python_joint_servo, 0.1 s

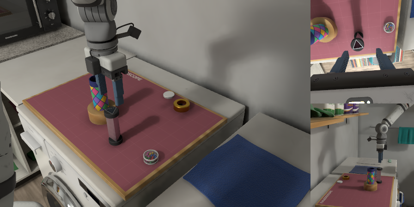R joints -39 20 112 0 48 39, 428 295 187, 0 -1 -100, 0 -100 1, 64. Torso joints 550. Base. Camera 115 -247 574, 54 63 -56, 74 -67 -4
arm.servo_j([-0.677, 0.357, 1.960, -0.007, 0.832, 0.682])
arm.gripper.move(0.064)
torso.move(0.550)
base.move(0.000, 0.000, 0.000)

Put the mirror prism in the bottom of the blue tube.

arm.servo_j([-0.699, 0.405, 1.948, -0.002, 0.790, 0.701])
